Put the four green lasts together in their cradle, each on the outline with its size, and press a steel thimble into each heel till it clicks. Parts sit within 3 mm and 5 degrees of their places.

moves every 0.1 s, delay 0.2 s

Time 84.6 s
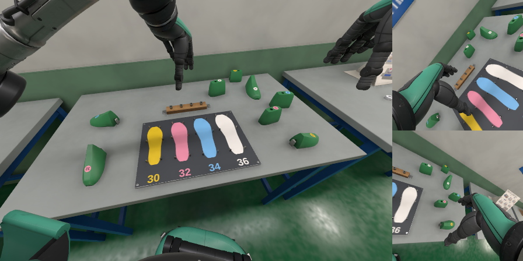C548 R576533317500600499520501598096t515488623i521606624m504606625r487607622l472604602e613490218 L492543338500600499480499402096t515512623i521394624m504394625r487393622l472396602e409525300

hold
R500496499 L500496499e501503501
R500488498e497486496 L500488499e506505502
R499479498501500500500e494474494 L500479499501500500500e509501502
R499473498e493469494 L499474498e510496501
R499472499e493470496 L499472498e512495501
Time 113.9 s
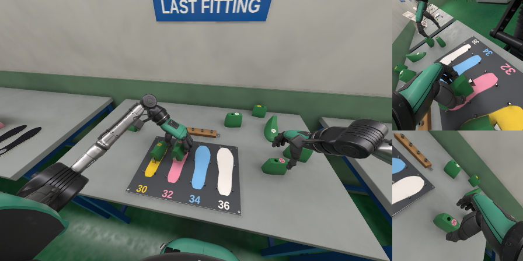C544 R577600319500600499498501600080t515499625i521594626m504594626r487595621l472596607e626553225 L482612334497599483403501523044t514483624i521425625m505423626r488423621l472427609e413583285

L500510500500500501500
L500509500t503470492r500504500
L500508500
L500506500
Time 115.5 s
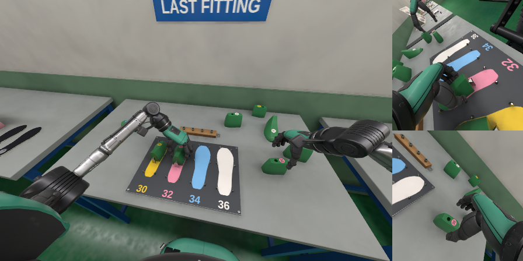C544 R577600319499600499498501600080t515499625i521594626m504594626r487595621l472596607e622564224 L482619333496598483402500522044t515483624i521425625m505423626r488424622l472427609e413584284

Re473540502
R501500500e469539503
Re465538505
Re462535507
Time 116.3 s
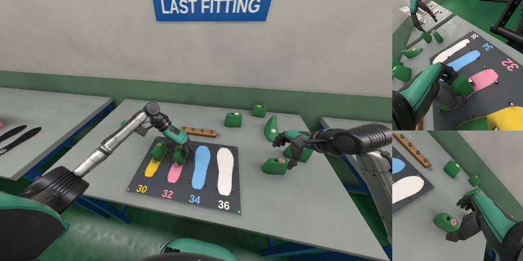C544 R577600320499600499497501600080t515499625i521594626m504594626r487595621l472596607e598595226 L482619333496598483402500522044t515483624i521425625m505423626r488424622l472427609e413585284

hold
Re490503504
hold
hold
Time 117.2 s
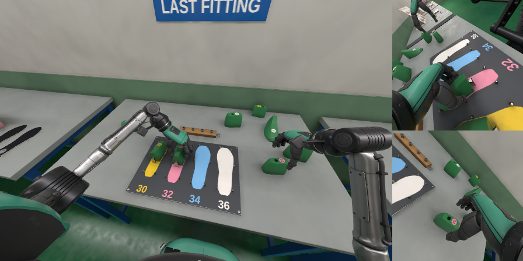C544 R577601320500600499497501600079t515499625i521593626m504593626r487594621l472596607e582603230 L482619333496598483402500522045t515483624i521425625m505423626r488424622l472427609e413585284

R499516502500499500500t500504500m500495500r500495500 Lt500501500i500498500m500498500r500497500l500497500
R499517501i500497500m500495500r500495500l500493501 Lt500502500i500497500m500497500r500497500l500497500
R500516500t500503500i500497500m500495500r500495500l500493501 L500495499t500507500i500492500m500493500r500493500l500489500
R500517500t500504500i500497500m500495500r500495500l500494500 L499487500t500511500i500488500m500489500r500488500l500484499
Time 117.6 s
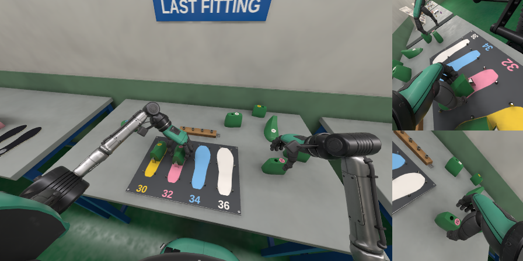C544 R577605320500600499497501600070t515504625i521590626m504588626r487588621l472592608e581604227 L482619333496598483402500522049t515486625i521423625m505421626r488422622l472426609e413585284

R500517500i500497500m500495500r500495500l500495500 L495475504500497500500t500514500i500485500m500485500r500485500l500482497
R500516500t500504500i500497500m500495500r500495500l500496500 L488468510501494500500t500512500i500487500m500487500r500487500l500487496
R500512500t500504500i500497500m500494500r500495500l500495500 L474469520502487499500m500493500
R500508499t500504500i500497500m500494500r500495500l500495500 L461475529502481499500i500497500
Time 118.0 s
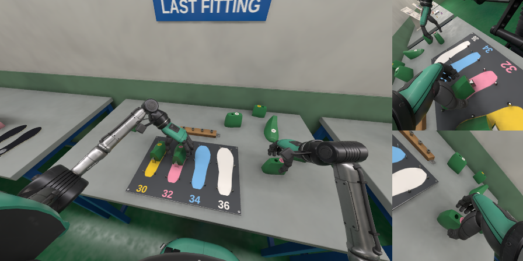C544 R577613320500600499496501600060t515509625i521586626m504581626r488581621l472583609e579605224 L481614334496598483402500520072t515497625i521410626m505409626r488410622l472409608e412583285

Rt500504500i500496500m500494500r500495500l500495500 L451485536503476500500
R499501500t500504500i500496500m500494500r500495500l500495500 L447493539504473501500
Rt500504500i500496500m500494500r500495500l500495500 L446499540504473501500
Rt500505500i500495500m500499500r500495500l500495500 L446500541504473501500
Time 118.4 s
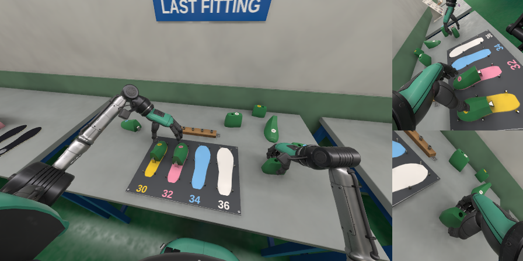C544 R577617320500600499496501600050t515513625i521582626m504573626r488575621l472576609e579605222 L467604345501599486400500496087t515504625i521402626m505402626r488402622l472404606e405578284

Rt500505500i500495500r500495500l500495500 L447500541504473501500
Rt500501500i501494500r500495500l500495500 L447500541504472502500
Ri501494500r500495500l500495500 L447500541503472503500
Ri500493500r500501500l500495500 L447501541503473503500
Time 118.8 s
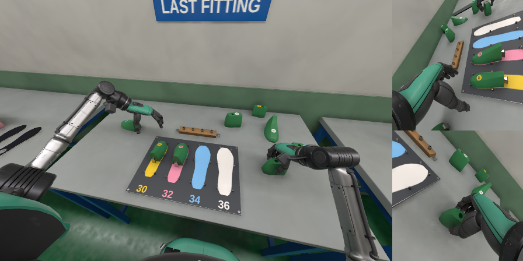C544 R577617320500600499496501600041t515518625i520576626m504571626r488568621l472570609e579605222 L445603362504600491409500458087t515504625i521402626m505402626r488402622l472404606e399575281

Ri500493500r500501500l500495500 L449503540504474503500
Ri500496500l500495500 L453506537503476503500
Rt500514498i500494498m500496499r500498500l500502500 L464507528502481503500
Rt502526494i499489497m500493498r500497499 L476507519502487503500
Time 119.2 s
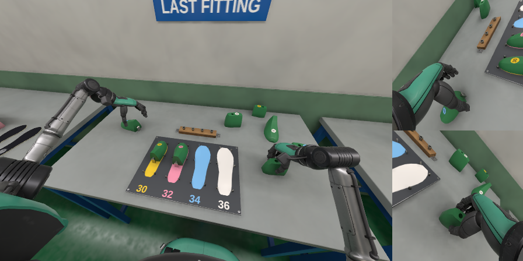C544 R577617320500600499496501600039t515516625i521569626m504571626r487567622l472564609e579605222 L423604380504600497432500427087t515504625i521402626m505402626r488402622l472404606e399571284

Rt503534490i499485495m500491497r500496499 L489505510
Rt503531491i499483495r500495499 L497502503501498501500
Rt502531491i499481494m501491497l500498500
L500500500
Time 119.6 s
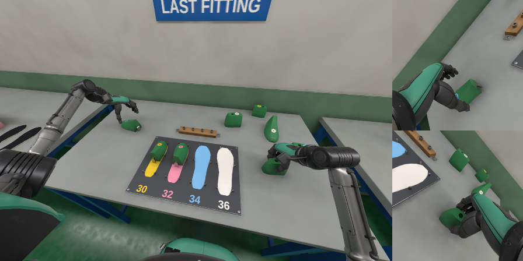C544 R577617320500600499496501600034t516520624i521569626m504569625r487567622l472565609e579605222 L412607389501600499448500414087t515504625i521402626m505402626r488402622l472404606e401569287

hold
R500499500r501495499 L501501500t500498500i500502500m499501500r500502500l500503501
R499494499 L501504500t500496500i500504500m499504500r500504500l500505502
R495487499500498500500 L500509500l500505502
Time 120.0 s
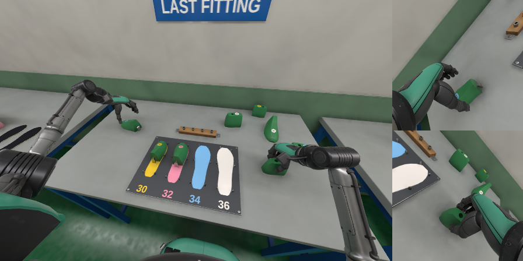C544 R577617320500600499496501600034t516520624i520569626m504568625r487566622l472564609e579605222 L412607389501600499449500414087t515504625i521402626m505402626r488402622l472404606e401569287

R482476498500493500500 L500516500500500501500t500496500i500503500m500504500r500504500l500506501
R467467498500487500500 L500521500t500497500i500503500m500504500r500504500l500504500
R452461497500481500500 L500524500t500497500i500503500m500504500r500504500l500503500
R441460496500476500500 L500524500t500497500i500503500m500504500r500504500l499499499
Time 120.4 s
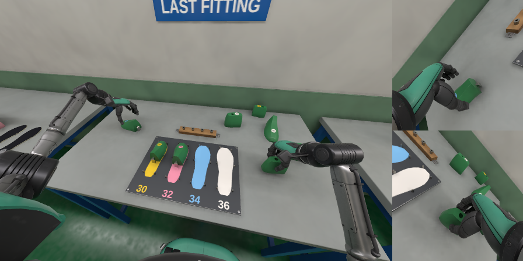C544 R574612320500600499492501600034t516520624i520569626m504568625r487565622l472564609e579605224 L412610389501600499449500414078t515500625i521407626m504406626r488406622l473412609e401570287

R435464495500474500500e490495537 L501519500t500497500i500503500m500505500r500504500l499497498
R434470494500473500500e484495537 L500513500t500497500i500504500m500505500r500504500l499496498
R434480494500473501500e488493532 L499506500t500497500m500505500r500504500l499492498
R434490495500473501500e495490529 Lt500497500i500504500m500505500r500504500l499492498
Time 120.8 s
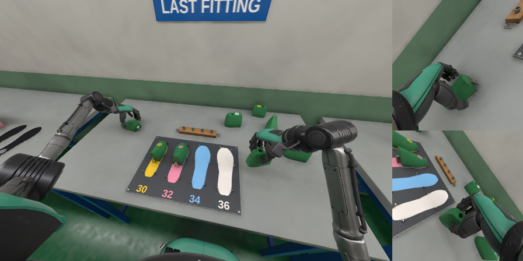C544 R555599319500600499467501594034t516520624i520569626m504568625r487565622l472564609e578603237 L412619389500600499448500414071t515496625i521410626m504411626r488411622l474418611e403573287

R434496495500473501500e501487528 Lt500497500i500504500m500505500r500505500
R434498495500473501500t500532490e497486530 Lt500497500i500504500m500506500r500505500
R434499495500474501500e498481533 Lt500496500i500504500m500506500r500505500
R433499495500474501500e501474538 Li500504500m500506500r500505500
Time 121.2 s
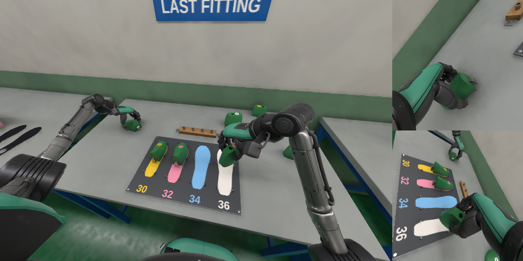C544 R524592316501600500430501572034t516520624i520569626m504568625r487565622l472564609e576599250 L412621389500600500449500414061t515493625i521415626m504418626r488417622l473410609e404573287

R433499494500474501500e500466542 Lt500496500i500504500m500500499r500505500
R435500494500474501500e493464542 Lt500501500i500505500r500505500
R442500495500477501500e481473533 Li500505500r500506500
R452501497500481501500 Li500506500r500501500
